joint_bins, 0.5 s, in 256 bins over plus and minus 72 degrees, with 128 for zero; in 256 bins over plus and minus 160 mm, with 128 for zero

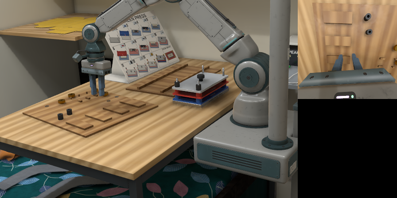R joints -5 39 12 83 -3 58 -74, 629 141 929, -1 8 -100, 100 -1 -1, 29. Torso joints 481. Base. Camera -539 1342 1461, 58 -75 -33, -80 -59 -7

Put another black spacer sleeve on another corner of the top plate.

112 161 123 68 121 156 137 68 128 128 128 128
